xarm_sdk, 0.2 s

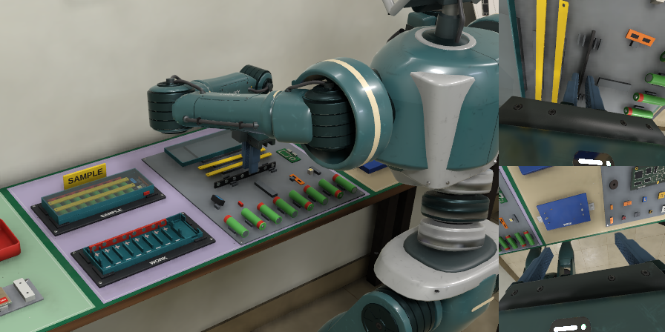R 312 -314 241, 0 0 -100, 0 -100 0, 110. L 433 82 29, -1 0 -100, -100 1 1, 13. Base. Camera -739 1025 934, 67 -54 -52, -60 -80 5
right.set_servo_cartesian([311.8, -313.8, 240.7, -179.9, 0.0, 0.0])
right.set_gripper_position(850)
left.set_servo_cartesian([433.0, 81.8, 29.1, 179.7, -0.2, -90.3])
left.set_gripper_position(104)
base.move(0.0, 0.0, 0.0)

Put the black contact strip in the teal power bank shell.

right.set_servo_cartesian([311.8, -313.9, 240.6, -180.0, 0.0, 0.0])
left.set_servo_cartesian([433.2, 82.8, 21.1, 179.7, -0.1, -90.3])
base.move(0.2, 0.0, 0.0)
